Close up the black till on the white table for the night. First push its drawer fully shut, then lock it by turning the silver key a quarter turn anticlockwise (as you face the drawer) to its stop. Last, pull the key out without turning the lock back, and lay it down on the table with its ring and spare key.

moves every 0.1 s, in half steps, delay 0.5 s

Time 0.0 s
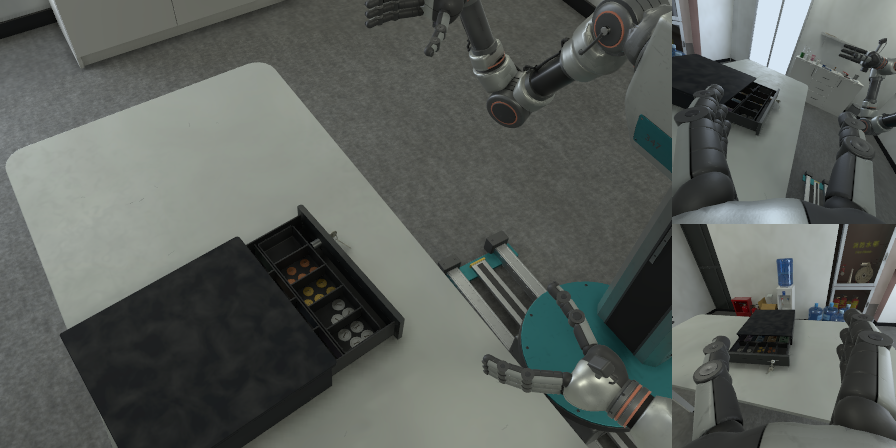C552 R528686506427507432432498573126t500425645i523574647m500574647r477574647e602758537 L564709362431507572569475568126t500576645i523426647m500426647r477426647e668756338

hold
R500504500 L500504500
R500514500e500512500 L500514500e500512500
R500526500e497526501 L500526500e498526499
R500536500e497536501 L500536500e498538499
R500544500e503542497 L500544500e502542501
R500552500e509546493 L500552500e505544504
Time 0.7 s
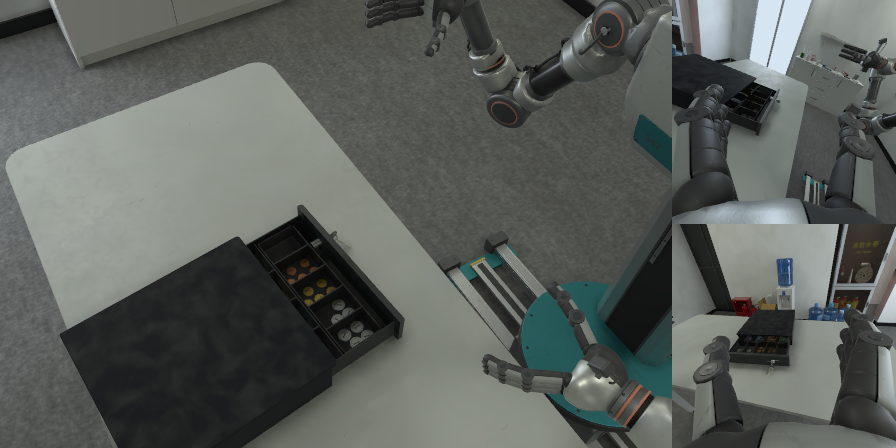C552 R528686506427507432432498573126t500425645i523574647m500574647r477574647e602758537 L564710362431507572569475568126t500576645i523426647m500426647r477426647e669756338

R500546500e506544496 L500546500e501542503
R500540500e499540502 L500538500e500540500
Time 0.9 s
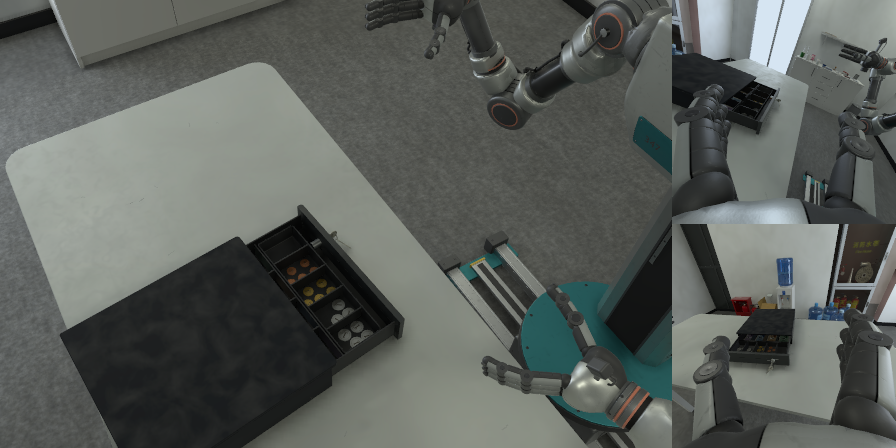C552 R528689506427507432432498573126t500425645i523574647m500574647r477574647e602761537 L564713362431507572569475568126t500576645i523426647m500426647r477426647e669759338

R500538500e499538502 L500538500e499540497
R500540500e500540500 L500540500e500540500
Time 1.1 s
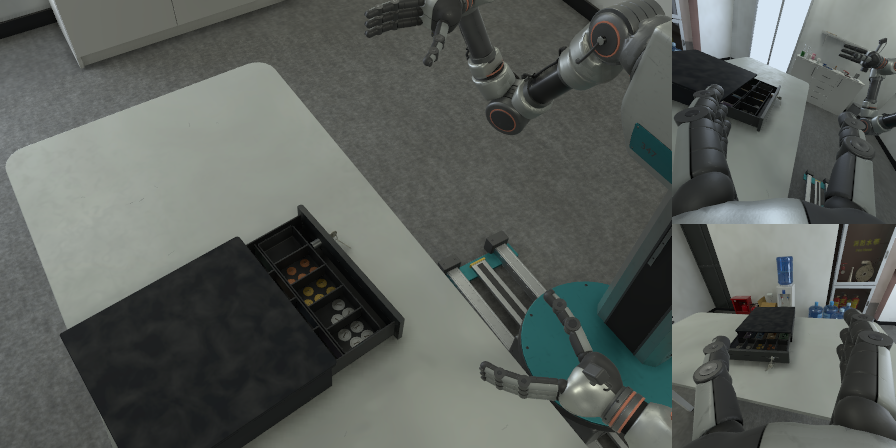C552 R528694506427507432432498573126t500425645i523574647m500574647r477574647e602766536 L564718362431507572569475568126t500576645i523426647m500426647r477426647e669763338

R500540500e500540500 L500540500e500540500
R500540500e499540502 L500540500e500540500
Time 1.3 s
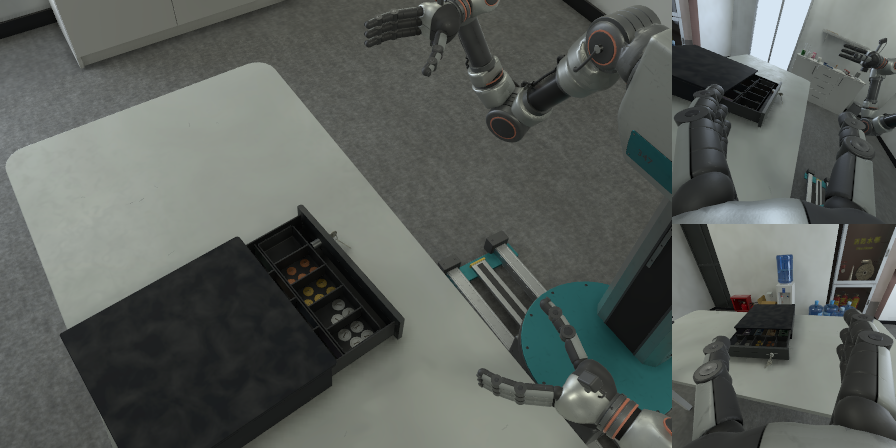C552 R528700506427507432432498573126t500425645i523574647m500574647r477574647e603771536 L564723362431507572569475568126t500576645i523426647m500426647r477426647e669768339

R500538500e499540502 L500538500e498540499
R500540500e500540500 L500540500e500540500
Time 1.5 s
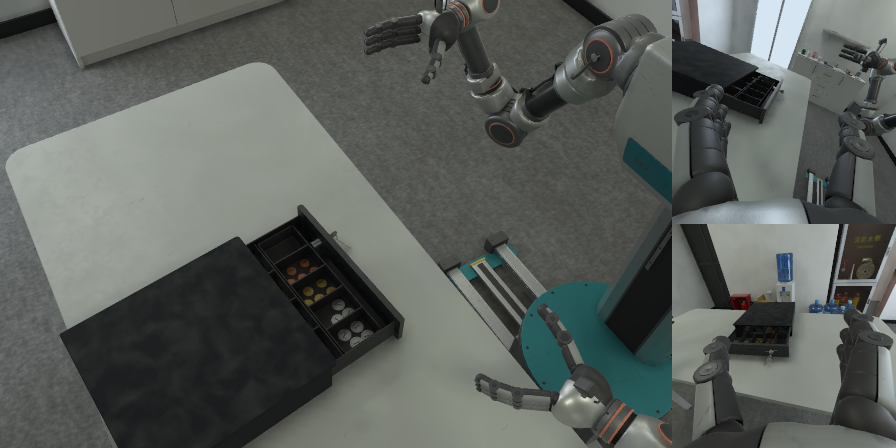C552 R528704506427507432432498573126t500425645i523574647m500574647r477574647e603776536 L564728362431507572569475568126t500576645i523426647m500426647r477426647e669773339

R500540500e500540500 L500540500e500540500
R500538500e497538501 L500538500e499540497
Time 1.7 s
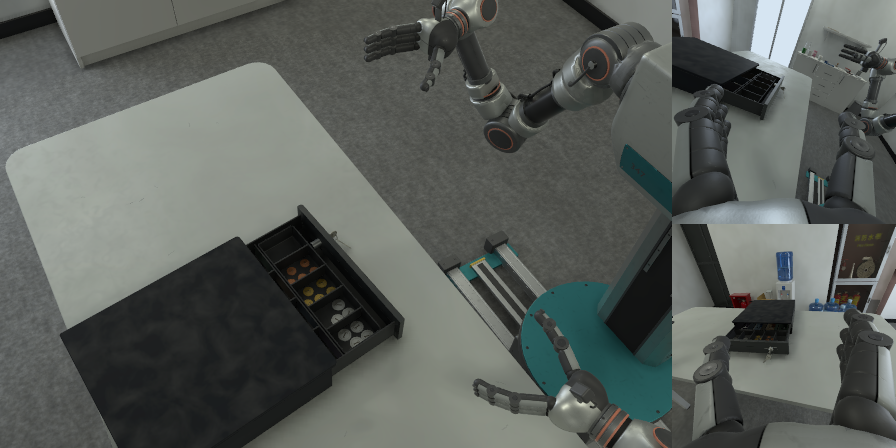C552 R528709506427507432432498573126t500425645i523574647m500574647r477574647e603780536 L564732362431507572569475568126t500576645i523426647m500426647r477426647e669777339

R500538500e497540501 L500538500e499540497
R500536500e497538503 L500536500e499540497
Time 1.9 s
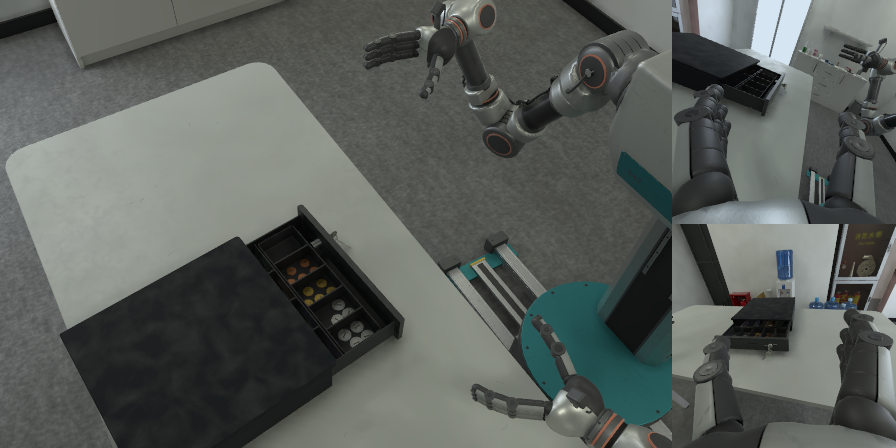C552 R528713506427507432432498573126t500425645i523574647m500574647r477574647e603785536 L564737362431507572569475568126t500576645i523426647m500426647r477426647e669782339

R500528500e490532509 L500528500e495536496
R500514500e492518506 L500516500e495520496
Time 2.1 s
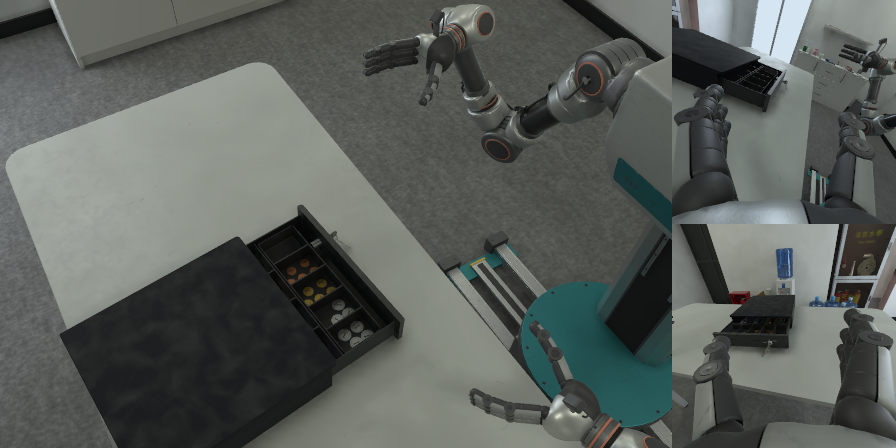C552 R528718506427507432432498573126t500425645i523574647m500574647r477574647e603789536 L564741362431507572569475568126t500576645i523426647m500426647r477426647e669786339

hold
L494516494
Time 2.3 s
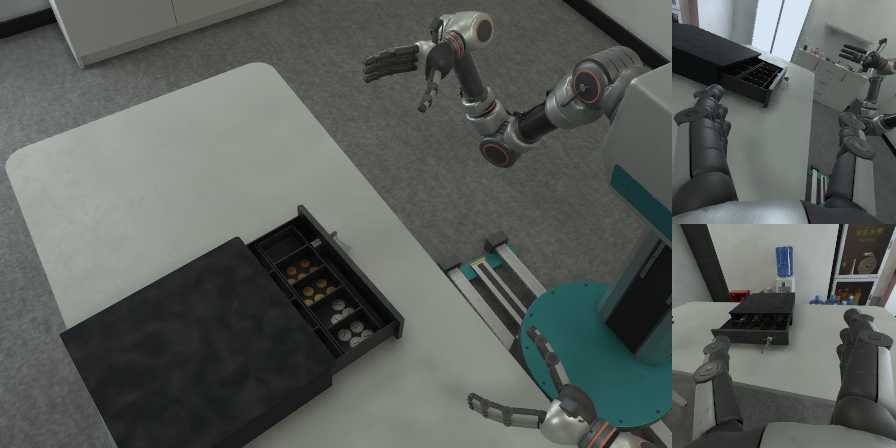C552 R528722506427507432432498573126t500425645i523574647m500574647r477574647e603794536 L564746362431507572569475568126t500576645i523426647m500426647r477426647e669791339

hold
hold
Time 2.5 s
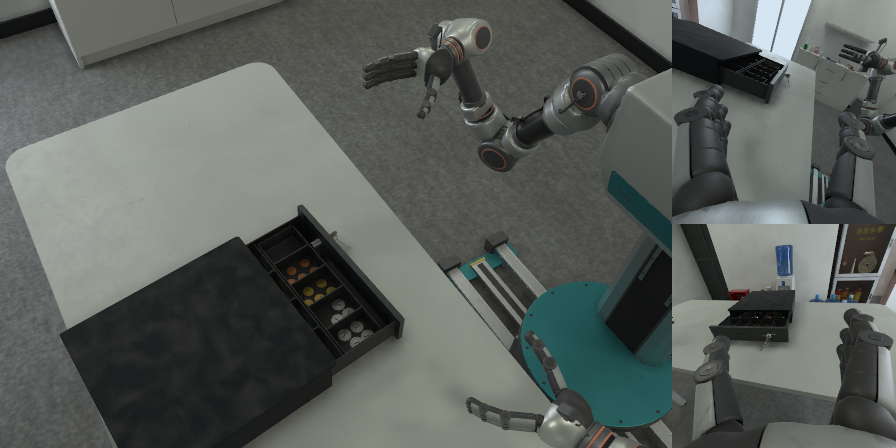C552 R529725506427506432432498573126t500425645i523574647m500574647r477574647e602798537 L565747363431507572569476569126t500576645i523426647m500426647r477426647e668795338

hold
Ri500502499r500502499
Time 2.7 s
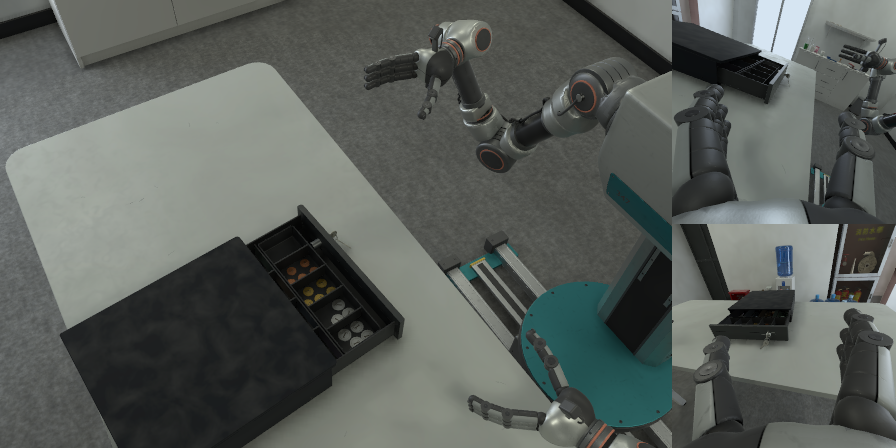C552 R529725507427506432432498573126t500425645i523574647m500574647r477574647e602798537 L565747363431507572569476569126t500576645i523426647m500426647r477426647e668795338

Ri500510496r500510496
Ri500517491r500517491
Ri500515492r500515492
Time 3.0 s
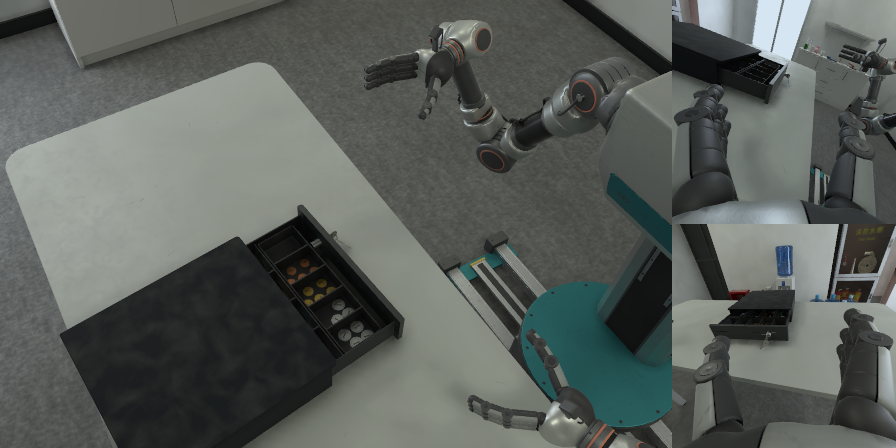C552 R529726507427506432432498573126t500425645i523574647m500574647r477574647e602798537 L565747363431507572569477569126t500576645i523426647m500426647r477426647e668795338

Ri500516490r500516490
Ri500515489r500515489
hold
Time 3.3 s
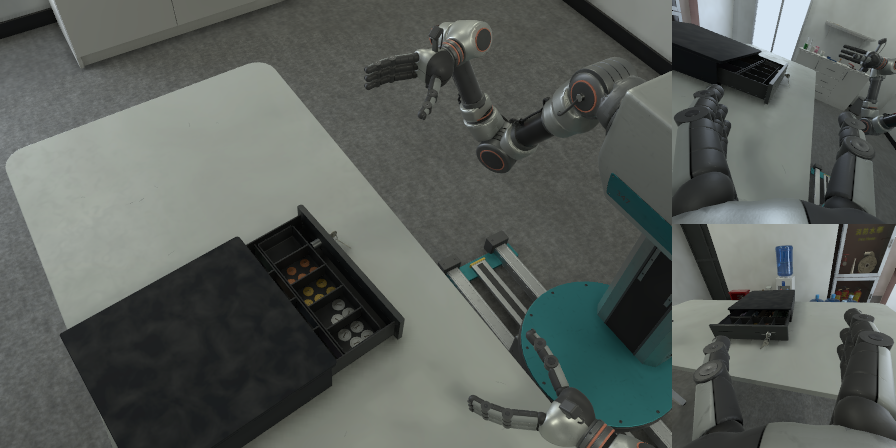C552 R529726507427506432432498573126t500425645i523577646m500574647r477577646e602798537 L565747363431507572569477569126t500576645i523426647m500426647r477426647e668795338

R493502491
Ri500503497r500503497
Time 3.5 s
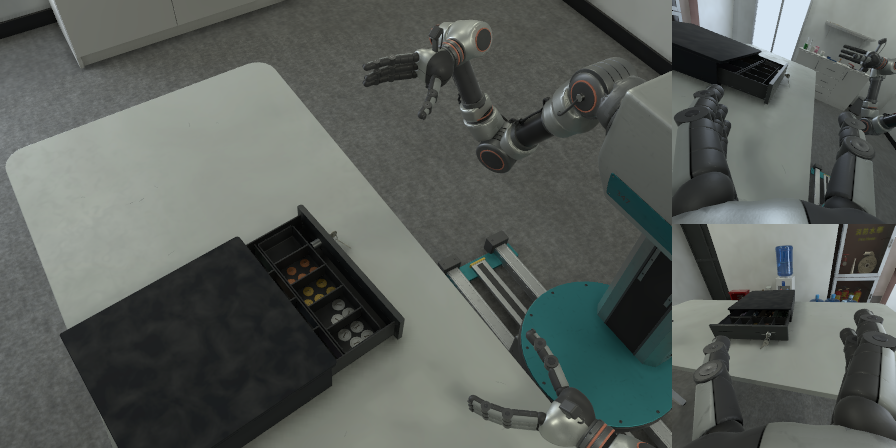C552 R529725507427506432432498573126t500425645i523588640m500574647r477588640e602798537 L565747363431507572569477569126t500576645i523426647m500426647r477426647e668795338

R490508481503502499500t500506500i500502498m500495500r500502498
R485520469504504495500t500511500m500489500
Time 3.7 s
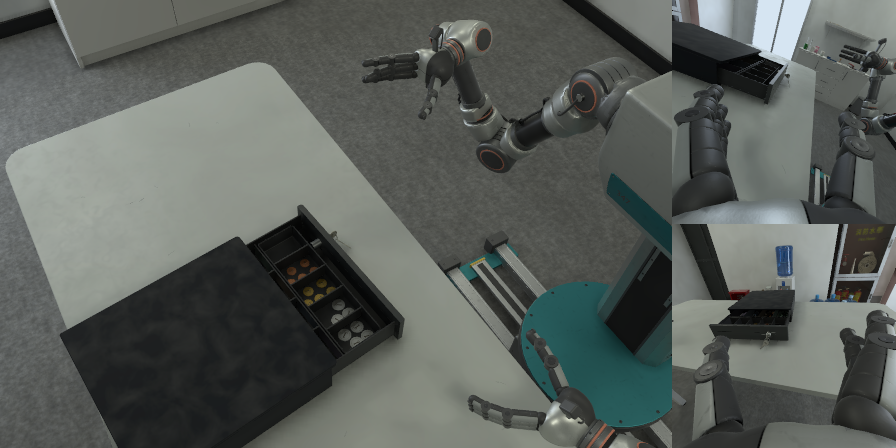C552 R529725507427506432432498573126t500424645i523598633m500574647r477598633e602798537 L565747363431507572569477569126t500576645i523426647m500426647r477426647e668795338

R479536452505508491500t500511500m500489500
R470550434506510489500t500510499m500489499
R465558424508512488500t500508499m500489499
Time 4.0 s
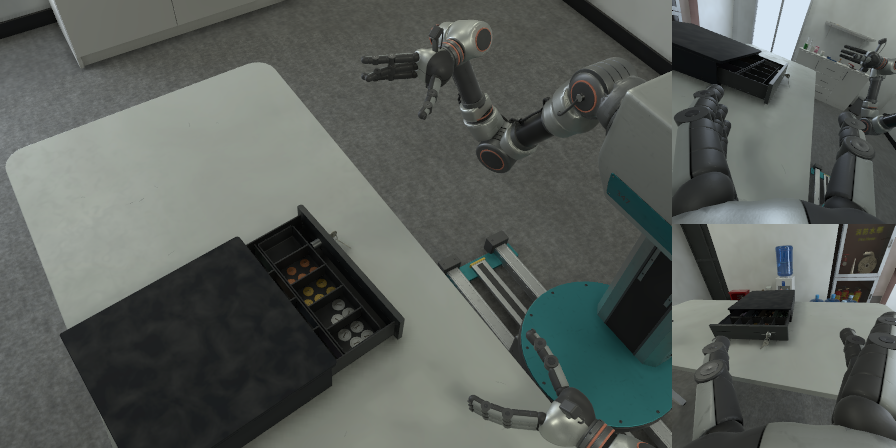C552 R529725507427506432432498573126t500424645i523600631m500574647r477600631e602798537 L565747363431507572569477569126t500576645i523426647m500426647r477426647e668795338

R465564420509514486500t500507500m500489500e511520457
R464568417509514486500t500506500m500488500e507520450
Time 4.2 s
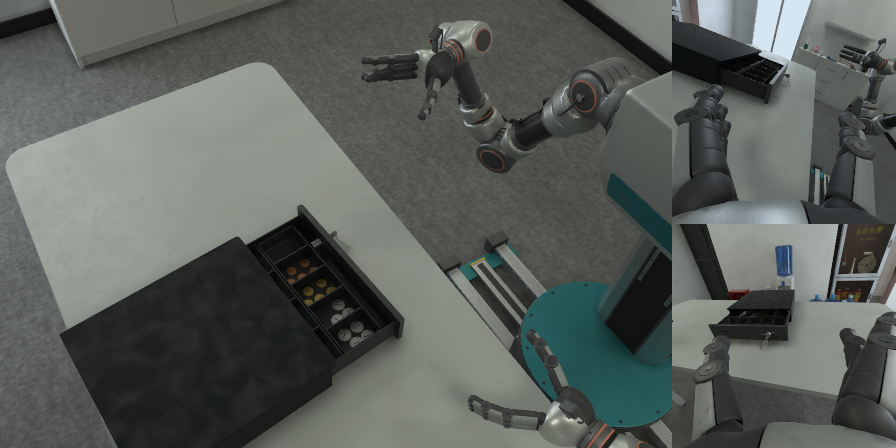C552 R528727505426507433433498574125t500428645i523600631m500570647r477600631e603799536 L565747363431507572569476569126t500576645i523426647m500426647r477426647e668795338

R463568414509514486500t500507500m500487500e506518447
R463568414509514486500t500508500m500488500e505516444
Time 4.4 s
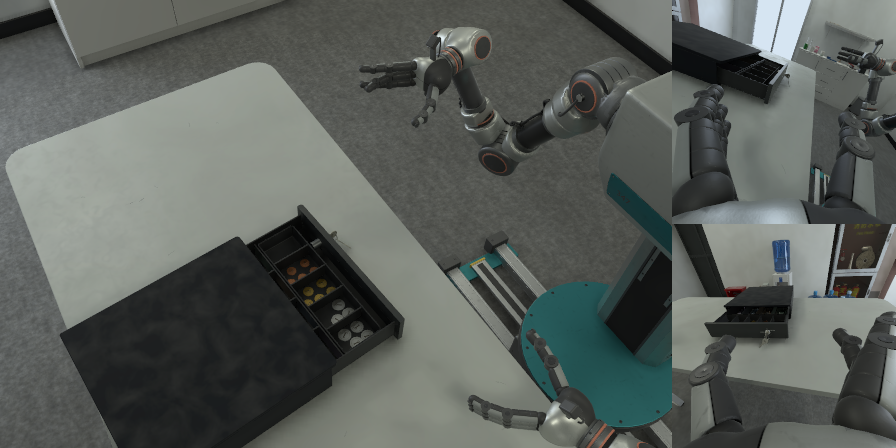C552 R525733498424512436436499577106t500436645i523600632m500561647r477600632e604801533 L565747363431507572569476569126t500576645i523426647m500426647r477426647e668795338

R464568417509516486500t500508500m500488500e502514439
R465566420509514486500t500509500m500488500e501512439
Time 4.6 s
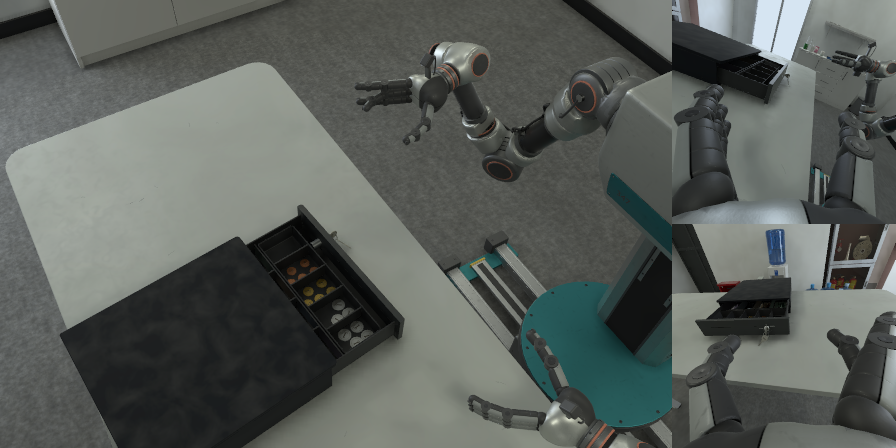C552 R522740490421517441440500580095t500441645i523600632m500553646r477600632e606803528 L565747363431507572569476569126t500576645i523426647m500426647r477426647e668795338

R466562422509512486500t500509500m500488500e499508438
R470552434507512487500t500510500m500488500
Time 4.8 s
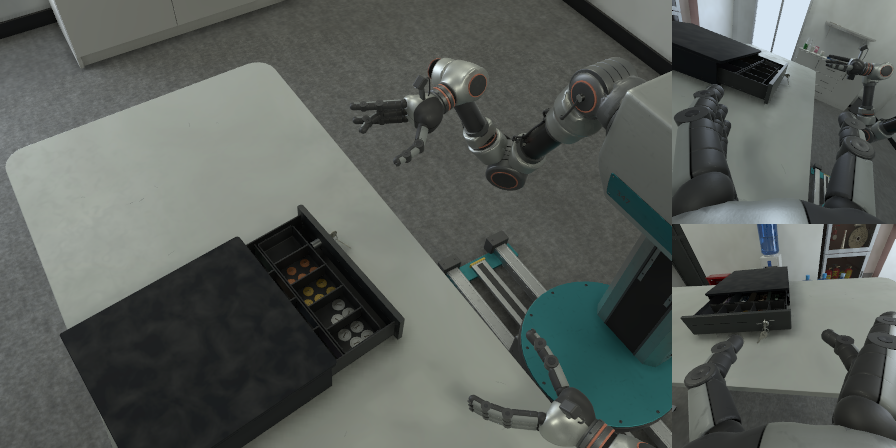C552 R518747482419523446444500583084t500444645i523600632m500546647r477600632e607805522 L565747363431507572569476569126t500576645i523426647m500426647r477426647e668795338

R477540451505508491500t500509500m500495500
R484526469504504495500t500509500m500495500
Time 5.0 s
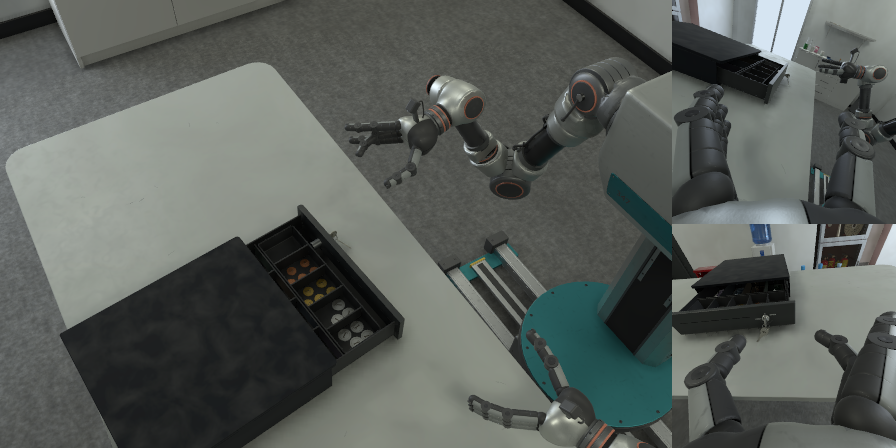C552 R516753475418527450448500585076t500447645i523600632m500541647r477600632e607807515 L565747363431507572569476569126t500576645i523426647m500426647r477426647e668795338

R492514482t500511500
R495506490t500512500
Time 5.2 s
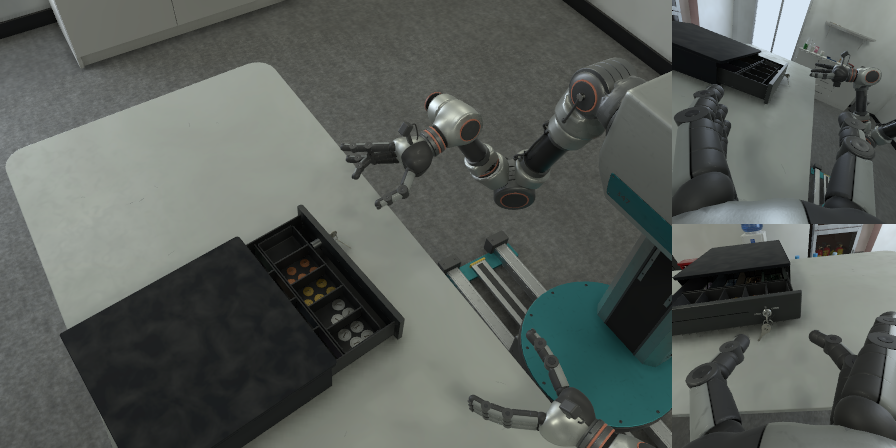C552 R512759467417532455452500588064t500452645i523600632m500533647r477600632e607808509 L565747363431507572569476569126t500576645i523426647m500426647r477426647e668795338

Rt500512499
Rt500506498i500502498m500490497r500502498
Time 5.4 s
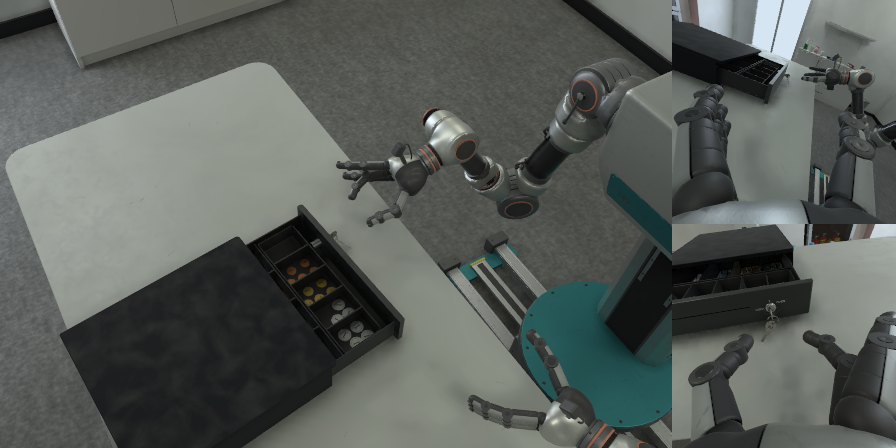C552 R510764462416536459456500590052t500457645i523600632m500527647r477600632e608808504 L565747363431507572569476569126t500576645i523426647m500426647r477426647e668795338

Rt500502500i500503497m500499500r500503497
Rt500503500m500497500
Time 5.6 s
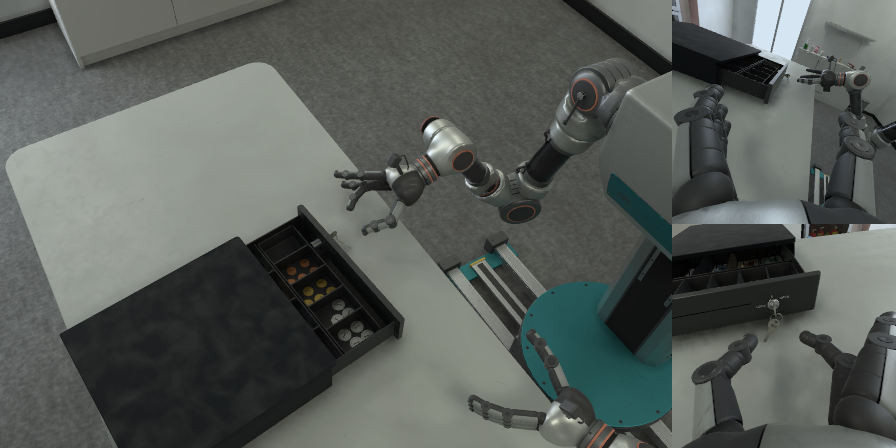C552 R509766459416537460457500590045t500462645i523600632m500525647r477600632e608808503 L565747363431507572569476569126t500576645i523426647m500426647r477426647e668795338

R493506491t500509498i500501499m500491497r500501499
R489508488t500501500i500503497m500502500r500503497
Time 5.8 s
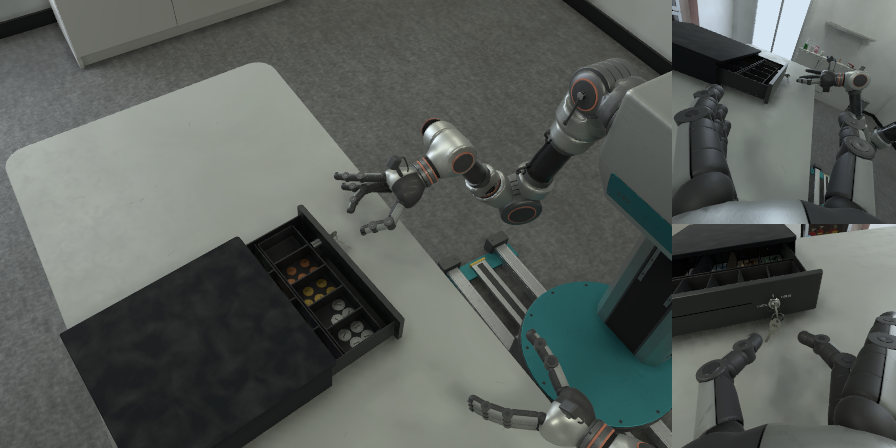C552 R509766459416537460457500590035t500470645i523600632m500523647r477600632e608808503 L565747363431507572569476569126t500576645i523426647m500426647r477426647e668795338

R489510488t500500501i500504496m500506501r500504496
Rt500498501i500504496r500504496
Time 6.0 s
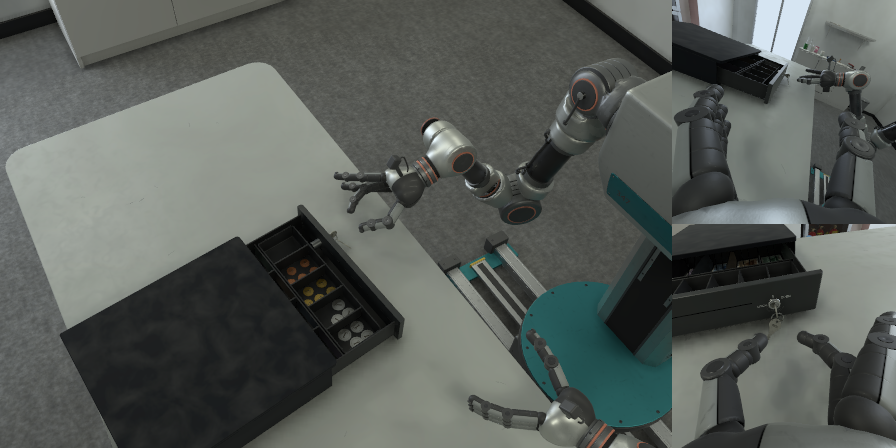C552 R509766459416537460457500590029t500473644i523599632m500519645r477599632e608808503 L565747363431507572569476569126t500576645i523426647m500426647r477426647e668795338

Rm500504501
hold
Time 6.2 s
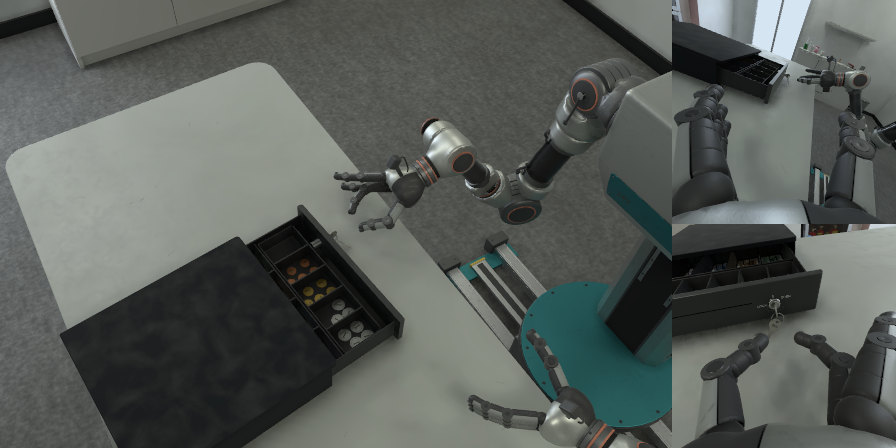C552 R509766459416537460457500590024t500475644i523599632m500517645r477599632e608808503 L565747363431507572569476569126t500576645i523426647m500426647r477426647e668795338

hold
R481510483
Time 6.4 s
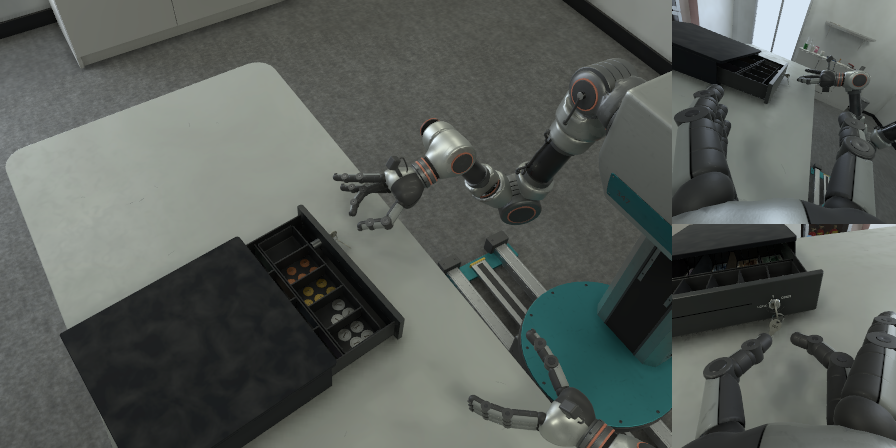C552 R508766459416537460457500590023t500477644i523599633m500517645r477599633e607808503 L565747363431507572569476569126t500576645i523426647m500426647r477426647e668795338

R466516471
R456518463e480496474
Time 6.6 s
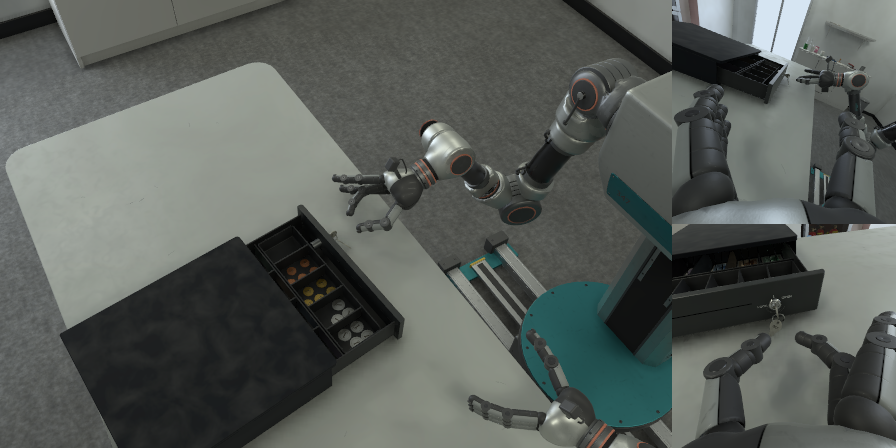C552 R508767459416537460457500590030t500475645i523599633m500523646r477599633e608808503 L565747363431507572569476569126t500576645i523426647m500426647r477426647e668795338

R450516461e475494468
R451512464
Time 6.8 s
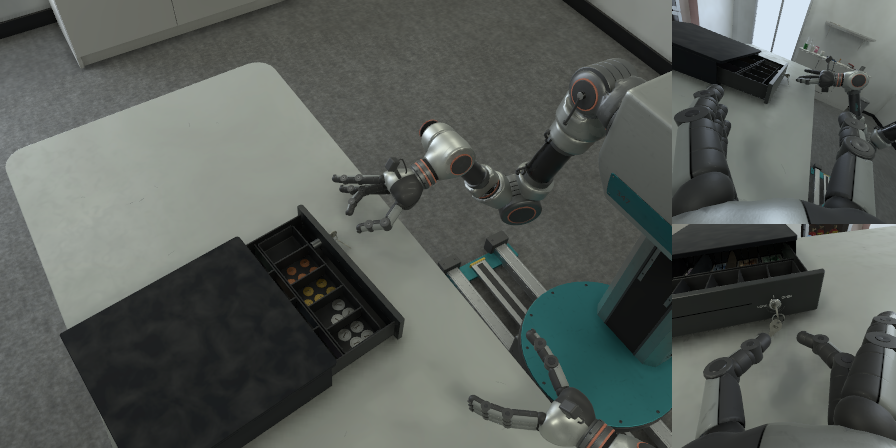C552 R508767459416537460457500590030t500475645i523598633m500523646r477598633e608808503 L565747363431507572569476569126t500576645i523426647m500426647r477426647e668795338

R459508466
R461506467
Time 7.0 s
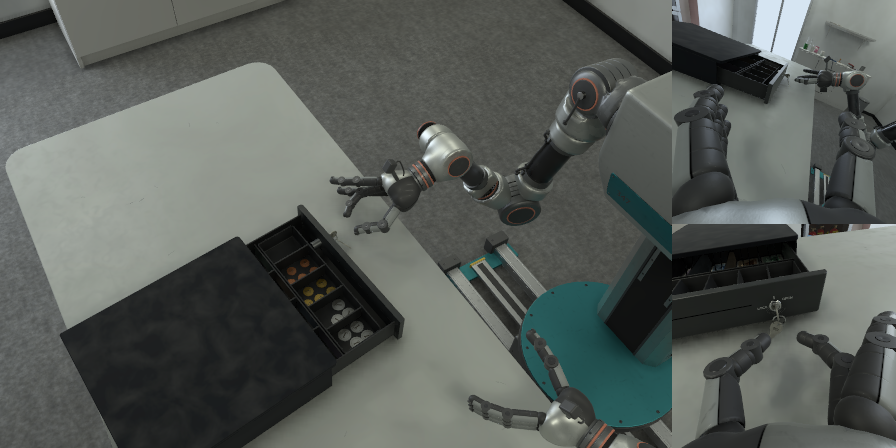C552 R504768455416537460457500590030t500475645i523598633m500523646r477598633e606808501 L565747363431507572569476569126t500576645i523426647m500426647r477426647e668795338

R457504466e453482530
R448504460e417462589
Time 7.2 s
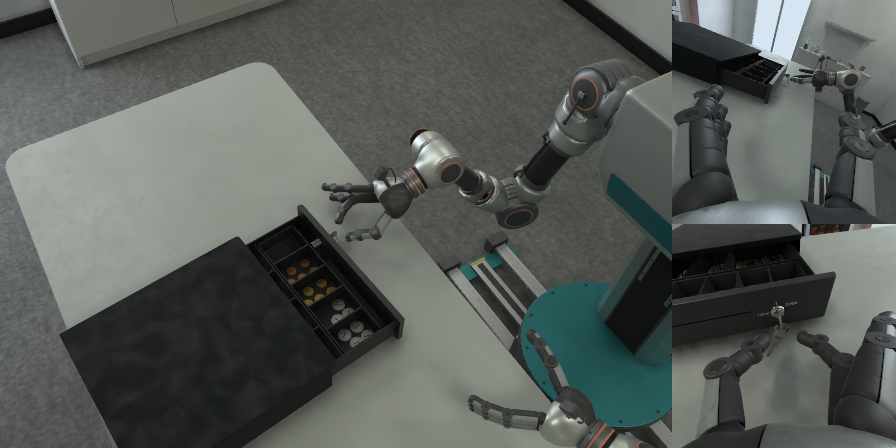C552 R500769453416537460457500590030t500475645i523598633m500523646r477598633e603807498 L565747363431507572569476569126t500576645i523426647m500426647r477426647e668795338

R441508456i500504496r500504496e399442606
R436510452e401432582
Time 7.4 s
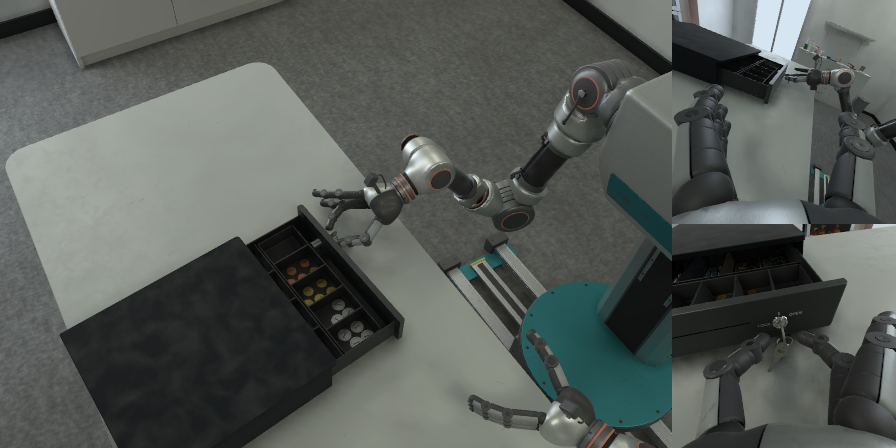C552 R496769450416537460457500590029t500475645i523598633m500523646r477598633e600806496 L565747363431507572569476569126t500576645i523426647m500426647r477426647e668795338

R436508454e412432549
R436506454e426438523
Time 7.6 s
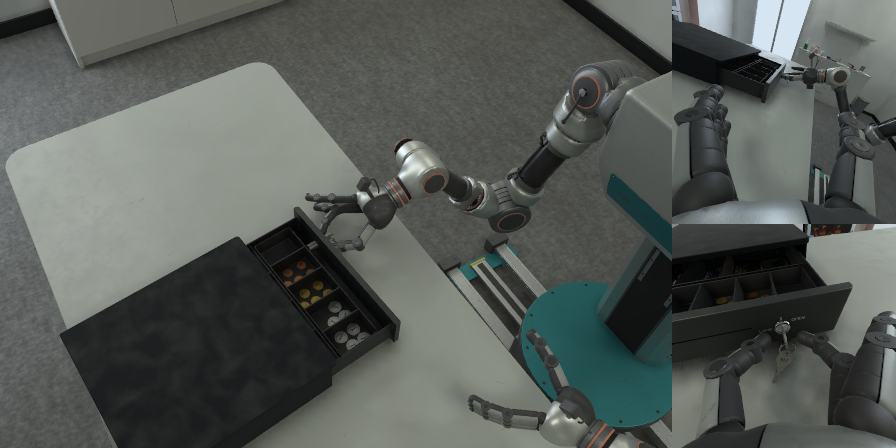C552 R490769445416537460457500590029t500476645i523598633m500523646r477598633e595804498 L565747363431507572569476569126t500576645i523426647m500426647r477426647e668795338

R438508454i500504496r500504496e438444501
R441508456e449454488
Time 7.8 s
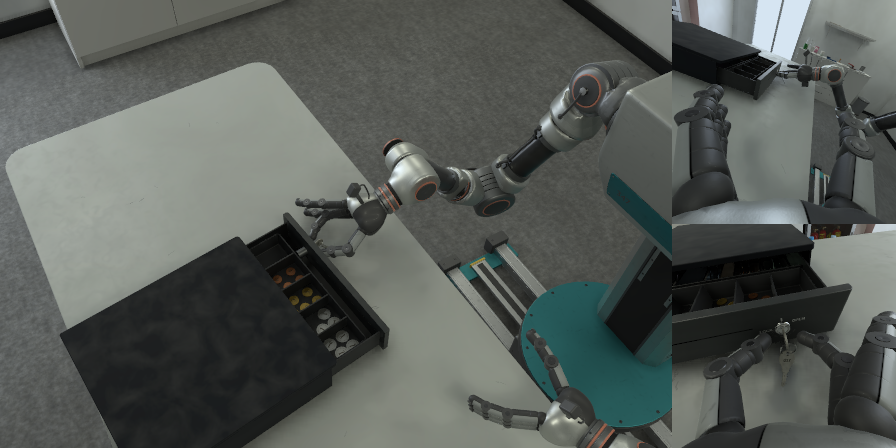C552 R484769441416537461458500591029t500476645i523598633m500523646r477598633e584798510 L565747363431507572569476569126t500576645i523426647m500426647r477426647e668795338

R448508460e461466480
R460506469e474478482
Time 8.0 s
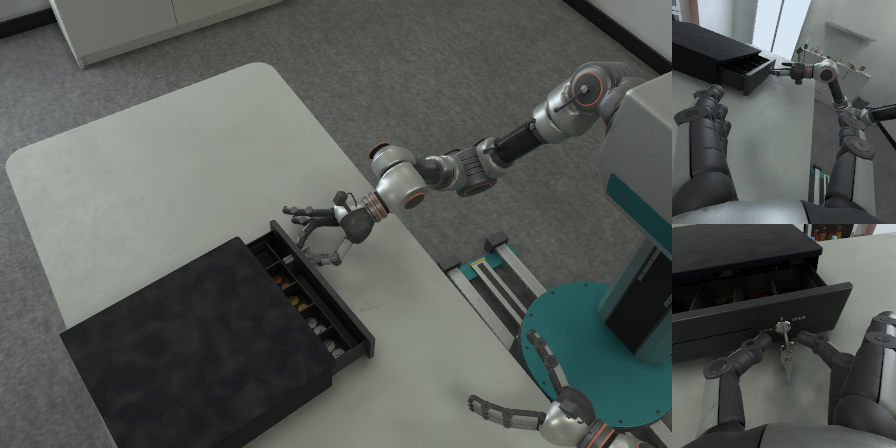C552 R477769437416537461458500591029t500476645i523598633m500523646r477598633e574791515 L565747363431507572569476569126t500576645i523426647m500426647r477426647e668795338

R472506477i500504496r500504496e484484486
R474506482e488490485
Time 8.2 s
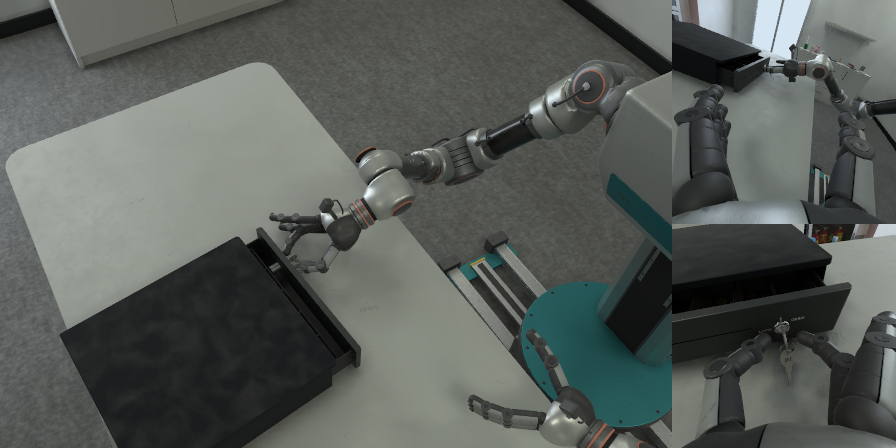C552 R471770432416537461458500591029t500476645i523598633m500523646r477598633e567785515 L565747363431507572569476569126t500576645i523426647m500426647r477426647e668795338

R476506483e490492486
R479506486t500497502
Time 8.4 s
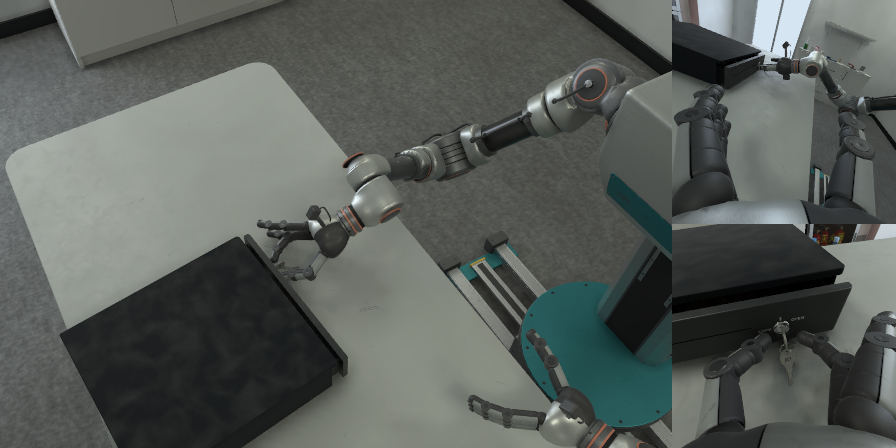C552 R467770430416537460457500590029t500476644i523598633m500523646r477598633e563781513 L565747363431507572569476569126t500576645i523426647m500426647r477426647e668795338

Rt500495503i500504496r500504496
R489506494
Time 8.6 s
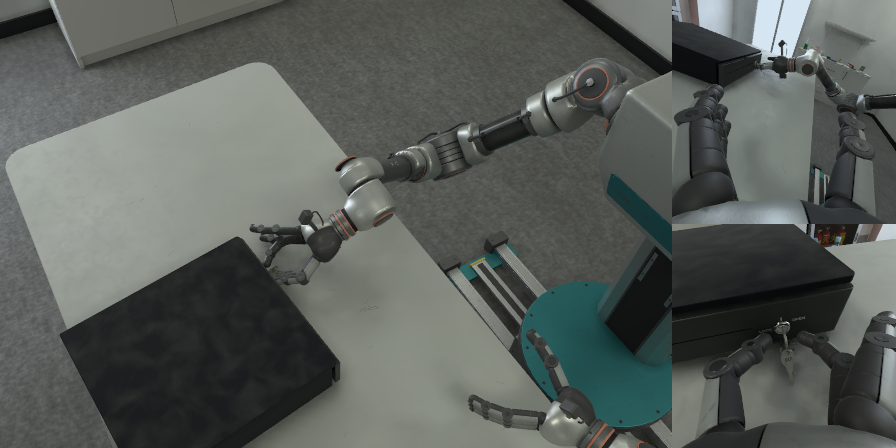C552 R466770428416537460457500590028t500477644i523598633m500523646r477598633e561779513 L565747363431507572569476569126t500576645i523426647m500426647r477426647e668795338

R497506497t500493503
R498506495
